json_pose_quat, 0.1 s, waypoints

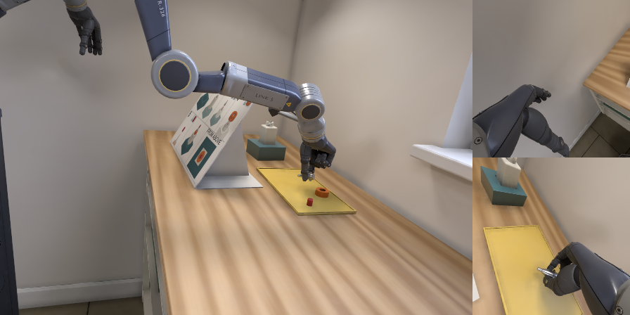R 447 -543 889, 0 0 -100, 97 -22 0, 3, tips 15 34 124, 16 59 125, 6 45 63, -10 42 56, -22 42 51. L 386 199 1131, 0 0 -100, -91 -42 0, 96, tips 15 12 123, 21 -106 124, 4 -106 125, -13 -107 122, -28 -104 102. Base. Camera -421 -699 1184, 88 38 -30, 43 -90 12
{"right": {"position": [0.447, -0.543, 0.889], "rotation": [0.000, -0.782, -0.623, -0.003], "gripper": 0.003, "thumb": [0.015, 0.034, 0.124], "index": [0.016, 0.059, 0.125], "middle": [0.006, 0.045, 0.063], "ring": [-0.010, 0.042, 0.056], "little": [-0.022, 0.042, 0.051]}, "left": {"position": [0.386, 0.199, 1.131], "rotation": [0.002, 0.843, -0.539, 0.001], "gripper": 0.096, "thumb": [0.015, 0.012, 0.123], "index": [0.021, -0.106, 0.124], "middle": [0.004, -0.106, 0.125], "ring": [-0.013, -0.107, 0.122], "little": [-0.028, -0.104, 0.102]}, "base": [0.000, 0.000, 0.000]}

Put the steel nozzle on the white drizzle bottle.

{"right": {"position": [0.387, -0.579, 0.888], "rotation": [0.000, -0.828, -0.560, 0.000], "gripper": 0.000, "thumb": [0.016, 0.048, 0.120], "index": [0.018, 0.047, 0.121], "ring": [-0.011, 0.042, 0.056], "little": [-0.021, 0.041, 0.051]}, "left": {"position": [0.387, 0.199, 1.131]}}
